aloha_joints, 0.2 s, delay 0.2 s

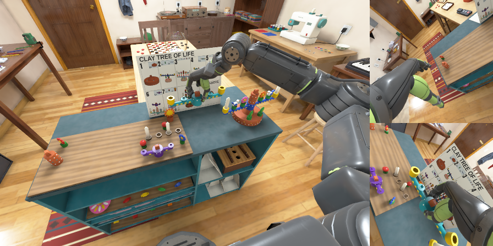R joints 89 54 -75 97 85 -67 10, 543 -217 203, 1 -1 -100, 83 56 0, 34, tips 15 22 124, 24 71 125, 7 71 125, -10 43 56, -22 42 51. L joints 114 94 -84 123 87 -83 29, 377 399 265, 1 0 -100, -100 0 -1, 96, tips 15 12 123, 21 -106 124, 4 -106 125, -13 -107 122, -28 -104 102. Torso joints 347. Base. Camera 99 -24 538, 67 -21 -71, -30 -95 0
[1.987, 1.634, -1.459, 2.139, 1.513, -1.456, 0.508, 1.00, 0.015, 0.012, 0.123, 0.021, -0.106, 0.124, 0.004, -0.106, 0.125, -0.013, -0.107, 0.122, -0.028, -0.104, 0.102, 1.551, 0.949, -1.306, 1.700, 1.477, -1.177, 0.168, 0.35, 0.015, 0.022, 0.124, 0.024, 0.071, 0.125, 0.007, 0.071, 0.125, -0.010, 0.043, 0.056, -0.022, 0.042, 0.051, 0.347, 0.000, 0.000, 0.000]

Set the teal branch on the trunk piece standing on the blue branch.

[1.995, 1.626, -1.453, 2.132, 1.519, -1.468, 0.507, 1.00, 0.015, 0.012, 0.123, 0.021, -0.106, 0.124, 0.004, -0.106, 0.125, -0.013, -0.107, 0.122, -0.028, -0.104, 0.102, 1.607, 1.081, -1.267, 1.458, 1.692, -1.274, -0.233, 0.20, 0.017, 0.048, 0.117, 0.022, 0.057, 0.122, 0.006, 0.059, 0.121, -0.010, 0.043, 0.056, -0.021, 0.042, 0.051, 0.342, 0.000, 0.000, 0.000]
